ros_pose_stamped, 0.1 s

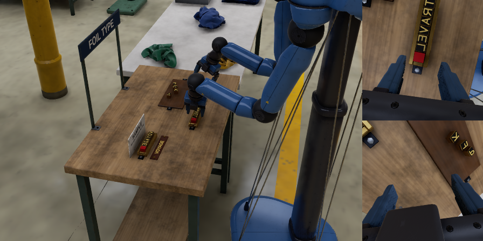R 396 -375 109, 34 -17 -93, 72 -59 37, 94. L 433 -115 87, 1 -39 -92, -97 21 -10, 55. Base. Camera 436 1527 1171, 3 -82 -57, -100 -3 -2
right_pose: {position: {x: 0.3961, y: -0.3754, z: 0.1089}, orientation: {x: 0.884, y: 0.427, z: 0.117, w: 0.152}}
right_gripper: {position: 0.0940}
left_pose: {position: {x: 0.4332, y: -0.1154, z: 0.0867}, orientation: {x: 0.608, y: -0.768, z: 0.159, w: 0.121}}
left_gripper: {position: 0.0551}
base: {forward: 0.0000, left: 0.0000, turn_left: 0.000}

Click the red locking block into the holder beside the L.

right_pose: {position: {x: 0.3954, y: -0.3750, z: 0.1093}, orientation: {x: 0.884, y: 0.427, z: 0.117, w: 0.152}}
left_pose: {position: {x: 0.4165, y: -0.0979, z: 0.1209}, orientation: {x: 0.608, y: -0.770, z: 0.183, w: 0.052}}
left_gripper: {position: 0.0879}
base: {forward: 0.0000, left: -0.0001, turn_left: 0.000}
